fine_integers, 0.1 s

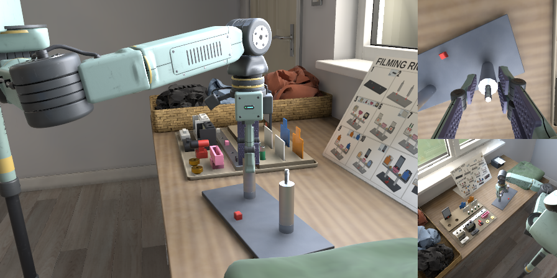R 680 -198 96, 0 0 -100, 25 97 0, 33. Base. Camera 464 -927 376, 17 94 -29, 98 -19 -5
68019,-19759,9645,-3896,-31153,-63,3343,0,0,0

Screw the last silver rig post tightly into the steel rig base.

68018,-19754,9638,-3749,-31169,-55,3347,-18,14,2
